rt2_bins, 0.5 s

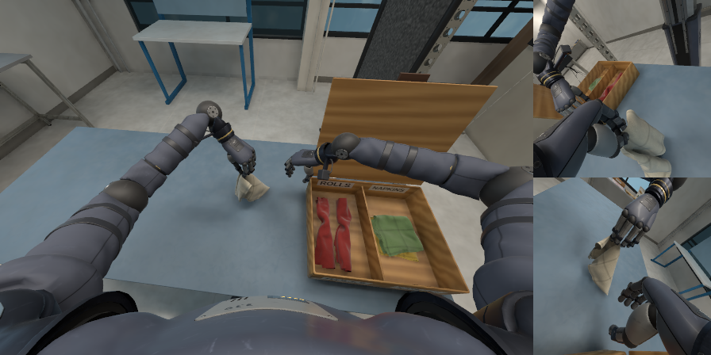R 510 -115 183, 0 0 -100, 51 86 0, 43, tips 15 18 124, 21 76 125, 4 76 125, -12 77 122, -27 78 110. L 512 88 206, 1 0 -100, 54 84 0, 0, tips 16 -45 122, 21 -57 125, 4 -54 124, -12 -51 122, -28 -53 109. Base. Head 0 54. Camera 123 0 717, 58 0 -81, 0 -100 0

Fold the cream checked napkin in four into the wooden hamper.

0 128 128 128 128 128 128 141 128 128 128 128 128 128 128 128 128 128 128 128 128 128 128 90 143 104 128 129 131 254 128 128 128 128 128 128 128 128 128 128 128 128 128 128 128 128 128 128 128 128
